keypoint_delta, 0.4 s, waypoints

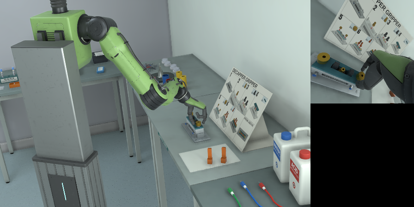R 120 897 1834, 0 100 -10, 100 1 7, 20, tips 15 22 124, 16 71 125, 6 43 74, -10 40 66. Base. Camera 979, -4 39 92, 100 10 0

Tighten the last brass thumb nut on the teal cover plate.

R498501504507498491498498497t500501500i500500500m500500500r500501500 B500500500
